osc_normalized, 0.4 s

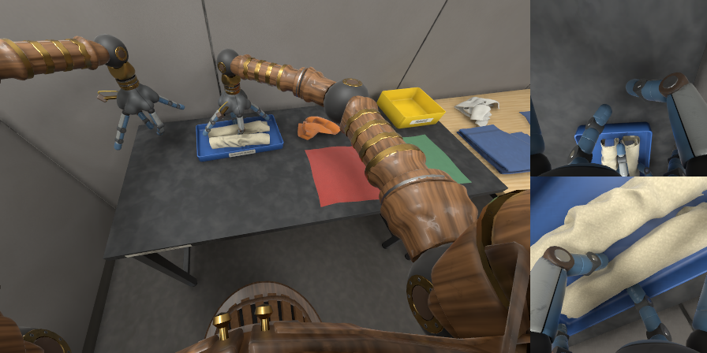R 836 -14 34, 0 0 -100, 98 21 0, 45, tips 0 -33 179, 143 0 160, 0 31 178, -141 0 162. L 804 312 105, 0 0 -100, 72 69 0, 36, tips 0 28 179, 146 0 158, 0 -28 179, -144 0 159. Base. Head -10 54. Camera 111 -11 653, 57 -10 -81, -17 -99 0

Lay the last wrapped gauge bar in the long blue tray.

[0.000, 0.000, 0.000, 0.000, 0.000, 0.000, 0.52, 0.000, 0.006, -0.001, -0.005, -0.001, 0.006, -0.003, -0.009, 0.003, -0.006, 0.000, -0.009, 0.000, 0.000, 0.000, 0.000, 0.000, 0.000, 0.63, 0.000, 0.000, 0.000, 0.000, 0.000, 0.000, 0.000, 0.000, 0.000, 0.000, 0.000, 0.000, 0.000, 0.000, 0.000, 0.000, 0.000]
